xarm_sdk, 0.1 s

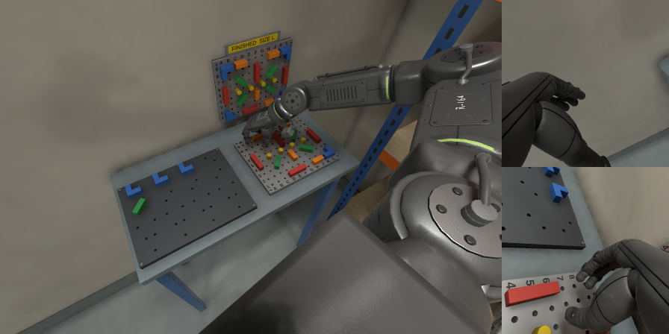R 482 -367 948, 0 0 -100, 82 58 0, 30, tips 12 18 104, 20 61 106, 5 61 105, -8 34 56, -18 33 50. L 460 220 1209, 0 0 -100, -100 0 0, 81, tips 13 10 103, 18 -89 104, 3 -90 105, -11 -90 102, -24 -88 86. Base. Head -38 53. Camera 111 -47 1480, 47 -37 -80, -62 -78 0
right.set_servo_cartesian([482.1, -367.0, 947.9, -179.8, -0.2, 125.3])
right.set_gripper_position(317)
right.move_thumb(12.2, 18.1, 104.3)
right.move_index(19.8, 60.9, 105.7)
right.move_middle(5.0, 60.6, 105.1)
right.move_ring(-8.1, 33.7, 55.5)
right.move_little(-17.9, 32.7, 49.8)
left.set_servo_cartesian([459.9, 219.5, 1208.8, 179.9, 0.1, -90.0])
left.set_gripper_position(850)
left.move_thumb(12.6, 10.3, 103.3)
left.move_index(17.7, -89.0, 104.3)
left.move_middle(3.3, -89.5, 105.2)
left.move_ring(-10.5, -90.1, 102.1)
left.move_little(-23.7, -87.9, 85.7)
base.move(0.0, 0.0, 0.0)
head.move(-38.5, 52.9)

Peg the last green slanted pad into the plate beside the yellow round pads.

right.set_servo_cartesian([491.6, -296.3, 948.5, -180.2, -0.4, 125.4])
right.set_gripper_position(312)
right.move_thumb(12.4, 17.7, 104.3)
right.move_index(19.8, 60.9, 105.6)
right.move_middle(5.0, 60.7, 105.1)
right.move_ring(-8.2, 33.8, 55.1)
right.move_little(-17.7, 32.5, 49.3)
left.set_servo_cartesian([460.0, 219.7, 1208.7, 179.9, 0.0, -90.0])
base.move(-0.1, -0.1, 0.0)
